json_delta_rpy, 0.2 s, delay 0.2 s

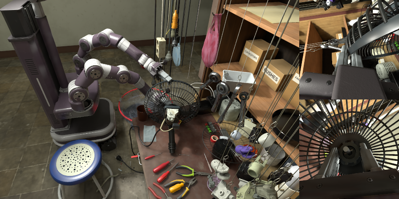R 576 -325 164, 35 -91 20, -30 9 95, 47. L 567 -275 328, 46 -88 -15, 20 27 -94, 11. Camera 280 -1108 915, 16 75 -64, 98 -20 0

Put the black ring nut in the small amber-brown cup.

{"right": {"position": {"x": 0.2, "y": -0.2, "z": 0.9}, "rotation": {"roll": 2.1, "pitch": 7.6, "yaw": 0.2}, "grip": 0.37}, "left": {"position": {"x": 0.0, "y": -0.1, "z": 0.0}, "grip": 0.08}}
